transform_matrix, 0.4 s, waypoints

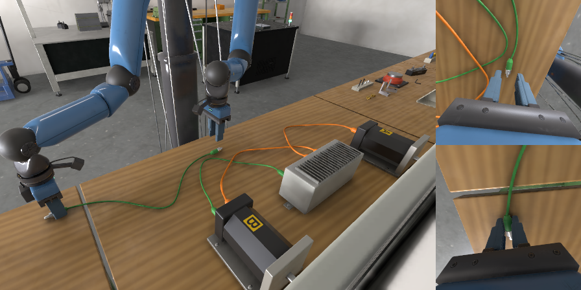R 281 -612 15, 0 0 -100, 99 10 0, 18. L 307 -96 86, 0 0 -100, -100 -1 0, 30. Base. Camera 867 -515 546, -64 49 -59, 60 80 2
right matrix: -0.102 0.995 -0.002 0.281 0.995 0.102 0.002 -0.612 0.002 -0.001 -1.000 0.015; gripper: 0.018
left matrix: 0.012 -1.000 -0.001 0.307 -1.000 -0.012 -0.003 -0.096 0.003 0.001 -1.000 0.086; gripper: 0.030
base: 0.000 0.000 0.000

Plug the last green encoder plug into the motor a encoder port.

right matrix: -0.102 0.995 -0.002 0.281 0.995 0.102 0.002 -0.611 0.002 -0.002 -1.000 0.015; gripper: 0.000
left matrix: 0.011 -1.000 0.000 0.307 -1.000 -0.011 -0.003 -0.096 0.003 0.001 -1.000 0.086
